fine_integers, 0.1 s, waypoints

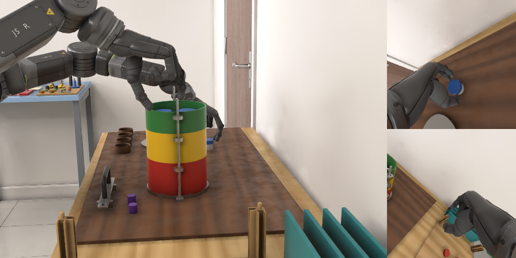R 522 -303 301, 25 4 -97, 95 17 26, 28, tips 15 17 124, 15 77 126, 7 44 74, -10 40 66, -22 39 59. L 676 364 47, 1 0 -100, -97 -25 -1, 50, tips 15 -14 124, 24 -79 125, 6 -80 125, -10 -40 64, -21 -39 58. Base. Camera 494 -1175 456, 9 97 -24, 100 -9 -2
52219,-30329,30071,19005,22680,2943,2810,1490,1712,12407,1453,7675,12553,665,4369,7369,-972,4037,6579,-2156,3927,5912,67596,36439,4727,-24826,19163,-76,5030,1513,-1388,12430,2385,-7878,12512,645,-7958,12549,-986,-4029,6425,-2148,-3917,5791,0,0,0

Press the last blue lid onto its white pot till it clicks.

52220,-30378,30063,19004,22676,2945,2849,1506,1825,12411,1455,7678,12551,666,4379,7255,-973,4036,6585,-2137,3937,5914,67819,36439,5712,-24854,19197,52,5058,1426,-1339,12430,2380,-7845,12510,640,-7978,12544,-991,-4035,6567,-2120,-3943,5858,12,-8,2
